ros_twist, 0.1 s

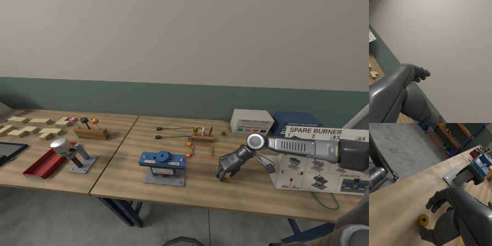R 318 -296 859, 0 0 -100, 1 100 0, 40, tips 15 19 124, 24 74 125, 6 74 125, -10 40 66, -22 39 60. L 331 183 1448, 71 -70 -8, -70 -68 -19, 96, tips 15 12 123, 21 -106 124, 4 -106 125, -13 -107 122, -28 -104 102. Base. Head -15 38. Camera 82 -23 1429, 75 -20 -63, -26 -97 0

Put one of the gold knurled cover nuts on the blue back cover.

right_twist: {linear: {x: 0.004, y: 0.010, z: -0.034}, angular: {x: 0.00, y: 0.00, z: 0.00}}
right_gripper: {position: 0.040}
right_thumb: {thumb_x: 0.000, thumb_y: 0.000, thumb_z: 0.000}
right_index: {index_x: 0.000, index_y: 0.000, index_z: 0.000}
right_middle: {middle_x: 0.000, middle_y: 0.000, middle_z: 0.000}
right_ring: {ring_x: 0.000, ring_y: 0.000, ring_z: 0.000}
right_little: {little_x: 0.000, little_y: 0.000, little_z: 0.000}
left_twist: {linear: {x: 0.000, y: 0.000, z: 0.000}, angular: {x: 0.00, y: 0.00, z: 0.00}}
left_gripper: {position: 0.096}
left_thumb: {thumb_x: 0.000, thumb_y: 0.000, thumb_z: 0.000}
left_index: {index_x: 0.000, index_y: 0.000, index_z: 0.000}
left_middle: {middle_x: 0.000, middle_y: 0.000, middle_z: 0.000}
left_ring: {ring_x: 0.000, ring_y: 0.000, ring_z: 0.000}
left_little: {little_x: 0.000, little_y: 0.000, little_z: 0.000}
cmd_vel: {linear: {x: 0.000, y: 0.000}, angular: {z: 0.00}}
head: {pan: 0.00, tilt: 0.00}
